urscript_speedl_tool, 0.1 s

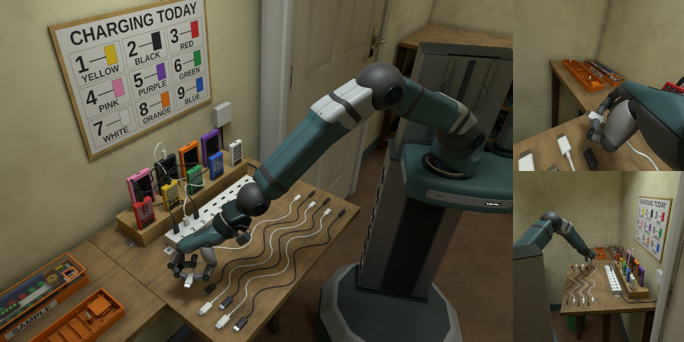R -149 700 544, -16 89 -44, -99 -13 9, 4, tips 18 33 107, 18 59 108, 6 45 64. Base. Camera 749, 0 59 81, 100 0 0

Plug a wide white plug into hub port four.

speedl(in_tool([-0.017, 0.003, -0.054, -0.12, -0.64, -0.86]), a=5)
rq_move(255)
set_thumb([0.000, 0.000, 0.000])
set_index([0.000, 0.000, 0.000])
set_middle([0.000, 0.000, 0.000])
set_base([0.000, 0.000, 0.00])
